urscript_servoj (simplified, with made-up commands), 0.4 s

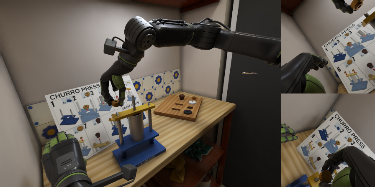R joints 108 -5 -91 78 73 -77 72, 496 159 248, 1 1 -100, 97 26 1, 22, tips 16 26 124, 24 63 125, 6 64 125, -10 43 56, -22 42 51. L joints -1 15 23 120 53 -43 -30, 511 319 131, 76 -14 -64, -63 11 -77, 96, tips 15 12 123, 21 -106 124, 4 -106 125, -13 -107 122, -28 -104 102. Torso joints 397. Base. Camera 143 383 407, 68 -66 -32, -72 -69 -9
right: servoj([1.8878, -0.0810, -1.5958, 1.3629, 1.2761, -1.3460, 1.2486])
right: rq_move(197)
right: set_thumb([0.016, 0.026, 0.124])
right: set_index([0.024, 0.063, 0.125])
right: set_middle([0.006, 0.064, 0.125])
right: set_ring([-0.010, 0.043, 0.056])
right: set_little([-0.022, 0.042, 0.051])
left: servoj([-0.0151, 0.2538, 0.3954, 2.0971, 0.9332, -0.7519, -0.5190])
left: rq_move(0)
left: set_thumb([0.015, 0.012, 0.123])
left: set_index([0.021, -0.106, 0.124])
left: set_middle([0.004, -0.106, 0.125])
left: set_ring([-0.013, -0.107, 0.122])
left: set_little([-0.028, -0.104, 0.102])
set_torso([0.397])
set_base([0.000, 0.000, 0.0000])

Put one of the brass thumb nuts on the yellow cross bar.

right: servoj([1.8728, -0.0857, -1.6024, 1.3653, 1.2700, -1.3439, 1.2560])
right: rq_move(237)
right: set_thumb([0.017, 0.044, 0.119])
right: set_index([0.022, 0.053, 0.123])
right: set_middle([0.006, 0.056, 0.122])
right: set_little([-0.022, 0.042, 0.050])
set_base([0.000, 0.000, 0.0002])
